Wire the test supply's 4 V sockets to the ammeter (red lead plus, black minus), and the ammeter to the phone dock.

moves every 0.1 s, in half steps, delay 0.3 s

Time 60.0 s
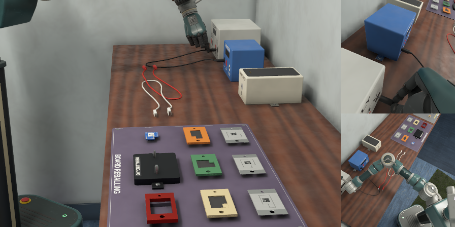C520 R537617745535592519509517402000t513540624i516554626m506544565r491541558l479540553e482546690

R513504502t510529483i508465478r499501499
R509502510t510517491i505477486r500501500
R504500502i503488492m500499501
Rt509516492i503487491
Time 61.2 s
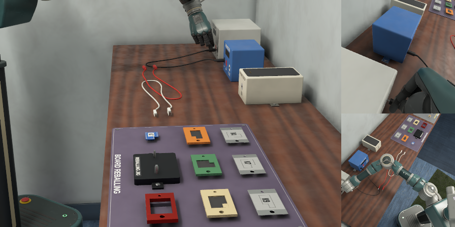C520 R542616746536591520510517402000t509557617i520535618m506546563r490542558l478541552e483546692

Rm500500504r500500502l500500502
Ri498513503m500500502
Rr500500502
Rt501500500i500501500r500500502l500500502
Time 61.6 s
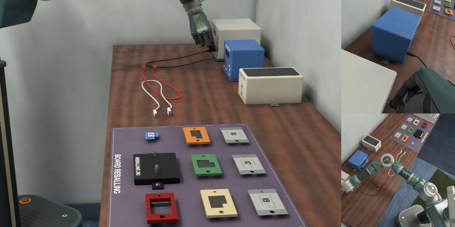C520 R542615746536591520510518402003t512535622i517560625m506544573r490541562l478539556e483546692

Ri499500500r500500502
hold
Rr500499501l501500501
R493490498
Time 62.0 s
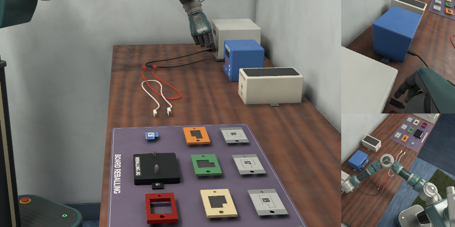C520 R542616747536591520510517402013t514528624i516566626m506544574r490541564l478539559e483546692

R489476499t501501500e499488501
R482464498
R473460497
R475468496
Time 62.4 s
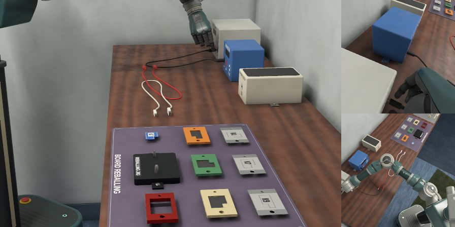C520 R541614746536591520510517402012t514528624i516566626m506544574r490540566l479539560e483545691

R485484498
hold
hold
hold
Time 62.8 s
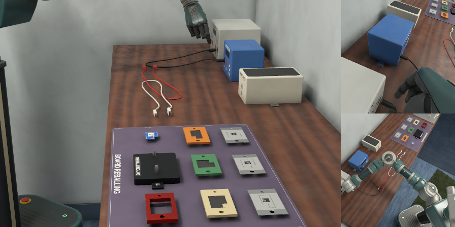C520 R537607746536591520510517402011t515529624i516566626m506544574r490540566l479539560e482543688

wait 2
Rt500496501i499506501
Rt500483502i499519502
Rt500469501i499532499
Rt500465498i500533496
Rt501474497
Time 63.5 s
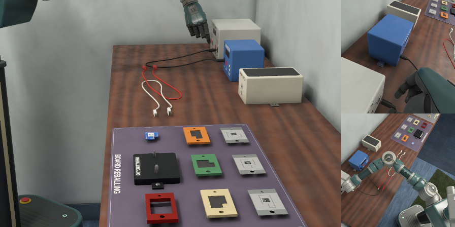C520 R537607746536591520510517402015t515527625i515569627m506544574r490540566l479539560e482543688

hold
hold
Rt500499500
hold
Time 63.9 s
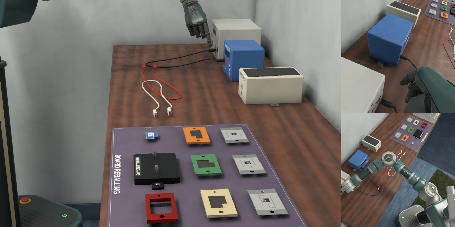C520 R537607746536591520510517402071t515489623i515606623m506544574r490540566l479539560e482543688

Ri501500500
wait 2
R496504498t500506501i500488502
R496510498499500499500t499512501i499483500
R496512498t499514501i499483495
R496510498t500511501i500487488
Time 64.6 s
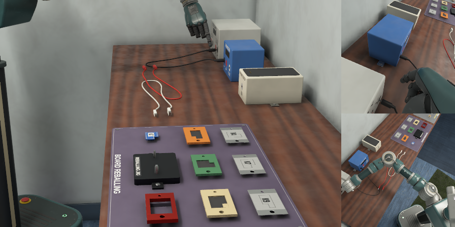C520 R537608746536591520510517402070t515489623i516603624m506544574r490540566l479539560e482543688

R496510498499500499500i501488484
R496512498t500501497i501489488
R496512498t500505493i501490494
R496512498499500499500t500510486i501490499
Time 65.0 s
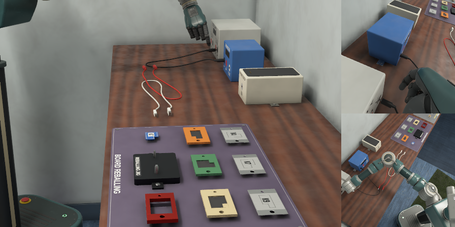C520 R537610746537591519510516402043t515504625i516579610m506544574r490540566l479539560e482544689

R496510498t501511484
R496510498499500499500t501510487
R496510498497502497500t501509494i500496500
R496512498t501509498
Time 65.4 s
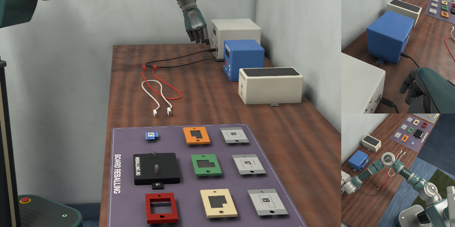C520 R537613746537591518510515402026t516515610i517568608m506544574r490540566l479539560e482545690

R497512500497500500500i500499500
R497510500t500503499i501494498m500500499r500500499l500500499
R496510498499500499500t500499500i500499500m501500500r500500501l500500499
R496510498497500497500t501503500m500500501l500499500
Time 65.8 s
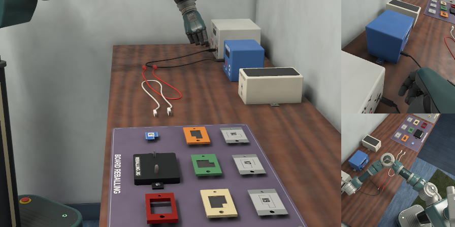C520 R537615746538591516509514401016t517524606i517565608m506544574r490540566l479539560e483545691

R496510498m500500501r500500501l500500501
R497510500499500499500t501504500
R497512497497500497500t500506498i501494497m500500498r500501498l500501499
R496512498t500501500i500501500m500500499r500500499l500500499
